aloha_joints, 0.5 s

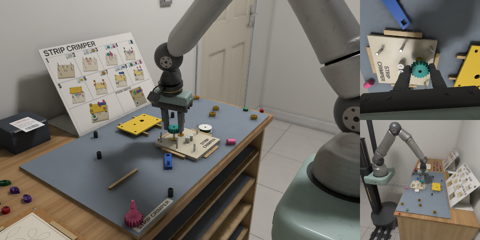R joints 12 32 18 113 -28 39 -75, 517 -13 66, 2 -14 -99, 98 18 0, 38. Torso joints 496. Base. Camera 23 670 486, 51 -74 -43, -82 -57 1
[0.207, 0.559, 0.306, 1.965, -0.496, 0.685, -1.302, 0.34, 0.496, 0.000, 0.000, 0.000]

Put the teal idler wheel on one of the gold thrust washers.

[0.196, 0.582, 0.292, 1.969, -0.512, 0.658, -1.285, 0.25, 0.496, 0.000, 0.000, 0.000]
